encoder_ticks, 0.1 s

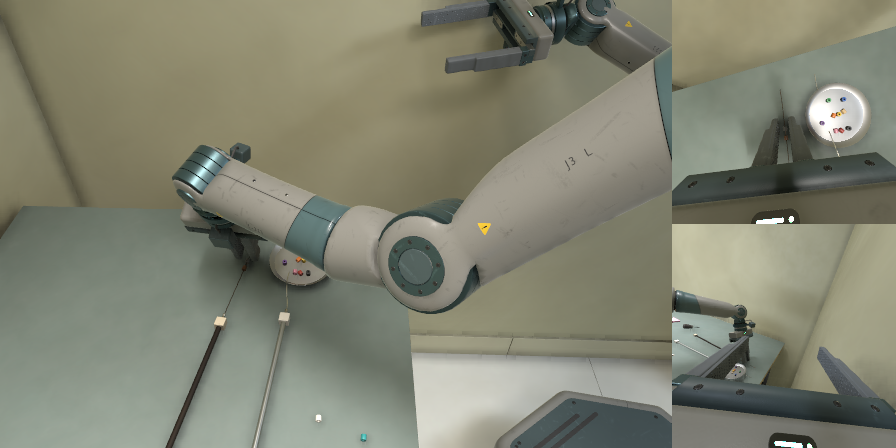R joints 17 3 -24 98 -108 47 -63, 625 121 318, 40 91 -7, 91 -39 13, 128. L joints 25 29 5 56 44 -76 114, 640 508 23, 28 -25 -93, -68 -73 -1, 18. Torso joints 890. Camera 0 745 712, 61 -40 -68, -55 -83 0
2241,2087,1779,3160,824,2586,1331,128,2327,2375,2105,2688,2543,1184,3347,18,890

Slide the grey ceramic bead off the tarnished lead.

2241,2087,1779,3160,824,2586,1331,128,2329,2374,2104,2676,2544,1190,3337,18,890
